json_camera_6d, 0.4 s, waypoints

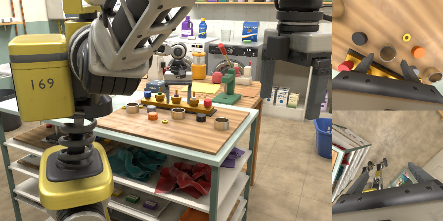R 214 -17 537, 0 94 34, 33 32 -89, 110. L 51 -41 1268, 1 94 34, -99 -3 10, 76. Base. Camera 482, 0 -94 -34
{"right": {"position": [0.214, -0.017, 0.537], "rotation": [0.946, -0.114, 0.305, 0.325, 0.321, -0.889], "gripper": 0.110}, "left": {"position": [0.051, -0.041, 1.268], "rotation": [-0.106, 0.339, -0.935, -0.994, -0.030, 0.101], "gripper": 0.076}, "base": [0.000, 0.000, 0.000]}

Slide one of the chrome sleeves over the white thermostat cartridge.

{"right": {"position": [0.214, -0.017, 0.537], "rotation": [0.946, -0.114, 0.305, 0.325, 0.321, -0.889], "gripper": 0.110}, "left": {"position": [0.051, 0.002, 1.281], "rotation": [0.064, 0.339, -0.939, -0.998, 0.026, -0.059], "gripper": 0.076}, "base": [0.000, 0.000, 0.000]}
